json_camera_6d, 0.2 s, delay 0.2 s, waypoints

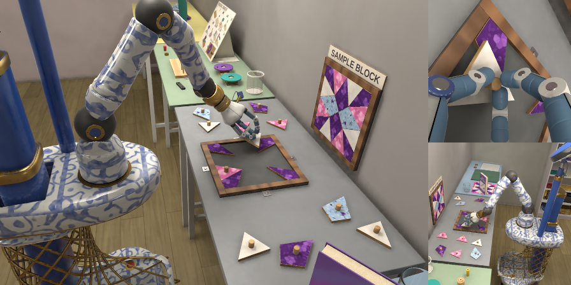R 143 -36 1195, 71 60 37, 33 18 -93, 11, tips 0 -15 147, 8 5 145, -13 8 147. Base. Camera 685, 2 -84 -55
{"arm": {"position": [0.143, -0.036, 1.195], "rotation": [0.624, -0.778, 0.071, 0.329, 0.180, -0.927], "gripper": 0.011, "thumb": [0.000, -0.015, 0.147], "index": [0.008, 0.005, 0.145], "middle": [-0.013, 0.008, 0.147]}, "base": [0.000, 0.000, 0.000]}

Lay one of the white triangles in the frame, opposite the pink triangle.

{"arm": {"position": [0.143, -0.031, 1.199], "rotation": [0.612, -0.788, 0.076, 0.342, 0.176, -0.923], "gripper": 0.000, "thumb": [0.000, -0.011, 0.145], "index": [0.007, 0.004, 0.145], "middle": [-0.009, 0.003, 0.144]}, "base": [0.000, 0.000, 0.000]}
